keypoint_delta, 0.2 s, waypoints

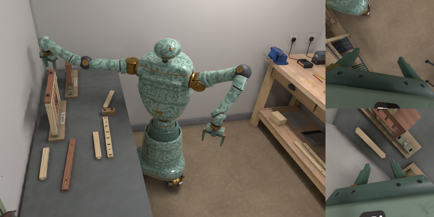R -736 967 1724, -5 98 20, 94 12 -32, 56. L 398 1174 1253, 0 100 0, 94 0 -35, 110. Base. Camera 2021, 4 60 80, 100 -7 0

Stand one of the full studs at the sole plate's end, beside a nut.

R500507513511503499494502464 L500500500 B500500500
